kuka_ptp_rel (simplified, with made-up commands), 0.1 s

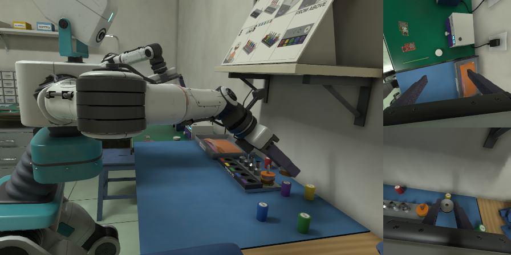R joints 114 76 -115 115 -128 55 61, 582 -400 94, 76 -11 -64, -14 -99 0, 41. L joints 121 56 -96 116 97 -87 -38, 465 222 169, 37 -5 -93, 92 -13 37, 128. Torso joints 207. Base. Camera 111 -880 326, 37 91 -21, 93 -37 4

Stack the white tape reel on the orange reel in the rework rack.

R: PTP_REL {A1 0.36, A2 -1.64, A3 -0.56, A4 0.77, A5 -0.73, A6 0.98, A7 2.45}
R: GRIP(35.1)
L: PTP_REL {A1 -0.08, A2 0.04, A3 -0.05, A4 0.08, A5 -0.09, A6 0.09, A7 0.03}
SET_torso({t1 0.8})
